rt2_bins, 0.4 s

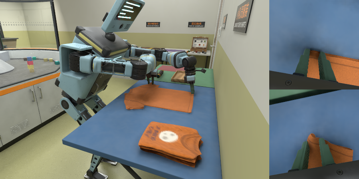R 364 229 17, 0 34 -94, 100 2 1, 23. L 687 152 16, 22 0 -98, 2 -100 0, 20. Base. Camera 705 -1007 439, -34 87 -35, 93 36 0

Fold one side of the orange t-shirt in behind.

0 128 128 128 127 128 128 228 128 125 128 129 129 128 231 128 128 128
